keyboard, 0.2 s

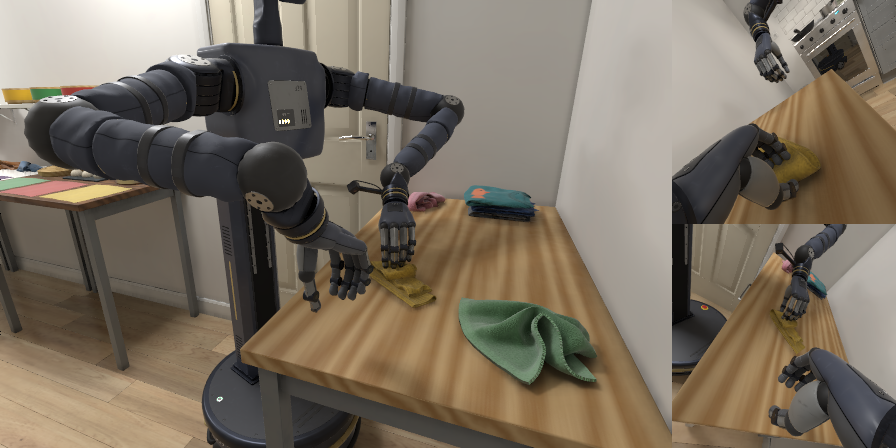R -19 274 482, -1 100 0, 60 0 80, 34, tips 15 22 124, 21 71 125, 4 72 125, -13 72 122, -28 74 109. L 109 347 752, -4 95 -30, 11 30 95, 29, tips 15 -25 124, 21 -69 125, 4 -69 126, -12 -69 122, -28 -72 109. Base. Camera 1172, -1 32 95, 100 2 0

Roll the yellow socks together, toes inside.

L> a1 f3 s1
